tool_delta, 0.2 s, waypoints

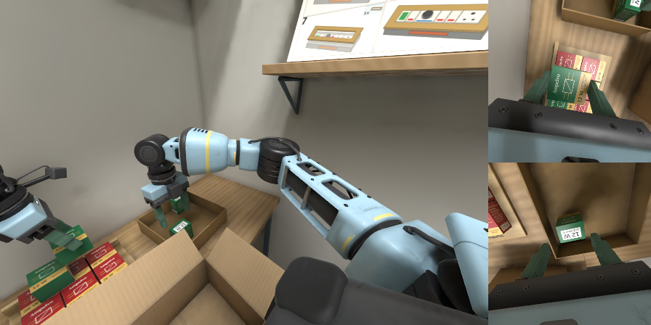R -208 359 373, 8 100 -5, 51 0 86, 71. L -411 326 267, 18 95 26, 83 -1 -56, 62. Base. Camera 477, 0 44 90, 100 0 0

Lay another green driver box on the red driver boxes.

R499499501499499501500 L501497502500500499492 B500500500
